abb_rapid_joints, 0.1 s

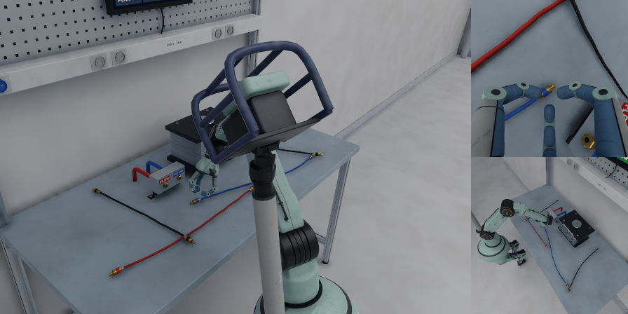R joints 34 32 86 34 72 -65, 463 -185 55, 7 49 -87, 96 21 20, 27, tips 0 -22 133, 18 10 133, -19 11 133. Torso joints 201. Base. Camera -363 863 1009, 46 -73 -51, -83 -55 4
MoveAbsJ [34.0,31.6,85.9,34.3,71.8,-65.5], vmax, fine, tool0;
g_MoveTo 26.7;
Set_thumb [0.0,-21.6,132.8];
Set_index [18.1,10.2,132.7];
Set_middle [-18.7,10.9,132.8];
Set_torso [201.5];
Set_base [0.0,0.0,0.0];

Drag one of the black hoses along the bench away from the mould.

MoveAbsJ [29.0,28.6,86.8,28.6,71.7,-53.3], vmax, fine, tool0;
g_MoveTo 27.0;
Set_thumb [0.0,-20.7,132.3];
Set_index [18.8,10.3,132.9];
Set_middle [-19.0,10.4,132.9];
Set_base [0.0,0.1,0.0];
